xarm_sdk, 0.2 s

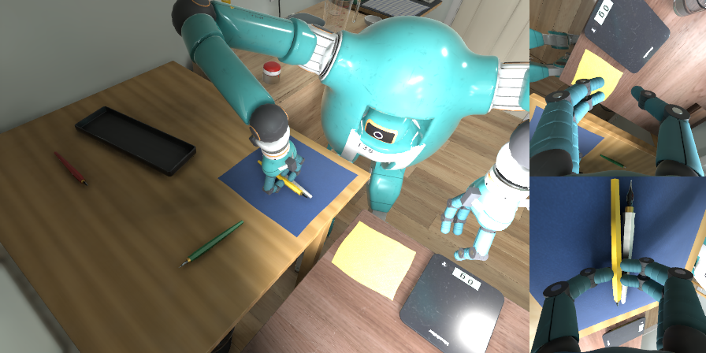R 341 -234 11, -30 16 -94, -84 42 34, 8, tips 0 -14 130, 12 11 130, -12 11 131. L 483 108 118, -1 0 -100, 99 15 -1, 37, tips 0 28 146, 12 -26 147, -12 -26 147. Base. Camera 901 -173 622, -67 -13 -73, -26 96 6
right.set_servo_cartesian([340.6, -234.4, 10.7, 160.3, 0.8, -116.9])
right.set_gripper_position(53)
right.move_thumb(0.0, -14.0, 129.7)
right.move_index(11.5, 11.3, 130.2)
right.move_middle(-11.5, 10.6, 131.1)
left.set_servo_cartesian([482.9, 107.6, 117.5, -179.7, 0.0, 98.4])
left.set_gripper_position(250)
left.move_thumb(0.0, 27.8, 145.7)
left.move_index(11.5, -26.4, 146.8)
left.move_middle(-11.5, -26.4, 146.8)
base.move(0.0, 0.0, 0.0)

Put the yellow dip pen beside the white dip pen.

right.set_servo_cartesian([340.6, -234.4, 13.7, 160.3, 0.8, -116.9])
right.set_gripper_position(76)
right.move_thumb(0.0, -16.0, 129.7)
right.move_index(11.5, 13.3, 130.2)
right.move_middle(-11.5, 13.6, 131.1)
left.set_servo_cartesian([482.9, 107.5, 117.5, -179.7, 0.0, 98.4])
left.set_gripper_position(249)
left.move_thumb(0.0, 27.1, 145.0)
left.move_index(11.5, -26.2, 147.0)
left.move_middle(-11.5, -26.2, 147.0)
base.move(0.0, 0.2, 0.0)
